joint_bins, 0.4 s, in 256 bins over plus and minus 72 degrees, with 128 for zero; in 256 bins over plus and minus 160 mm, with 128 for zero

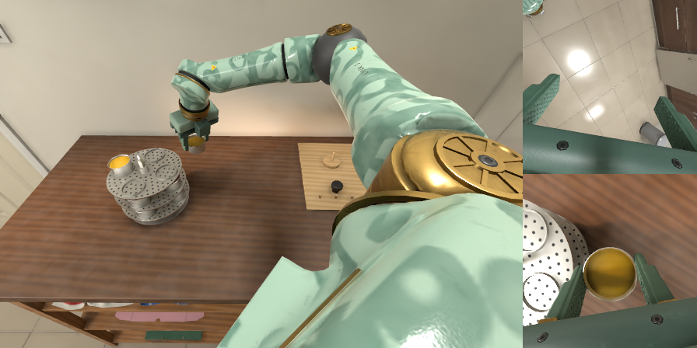R joints 97 57 -108 87 -122 72 27, 561 -393 183, 33 -7 -94, -21 -98 0, 54. L joints 135 24 -127 114 158 -113 108, 350 207 328, -19 48 -86, 4 88 48, 110. Torso joints 420. Base. Head -53 46. Camera 88 -66 609, 42 -56 -72, -80 -60 0

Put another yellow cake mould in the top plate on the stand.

128 128 128 128 128 128 128 111 128 128 128 128 128 128 128 255 128 161 152 132 128 128
